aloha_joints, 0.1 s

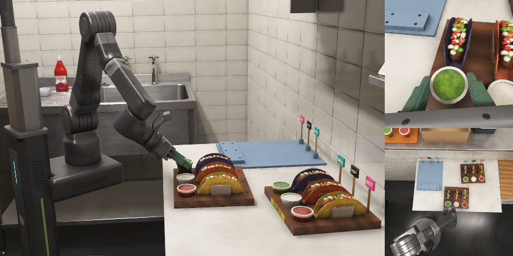R joints 94 40 80 58 58 -104, 148 -558 60, 71 -28 -65, -37 -93 0, 54. Torso joints 418. Base. Camera -702 -1663 561, 60 75 -27, 78 -63 -2
[1.640, 0.702, 1.398, 1.017, 1.015, -1.821, 0.49, 0.418, 0.000, 0.000, 0.000]

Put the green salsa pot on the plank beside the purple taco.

[1.641, 0.711, 1.399, 1.022, 1.011, -1.831, 0.47, 0.418, 0.000, 0.000, 0.000]
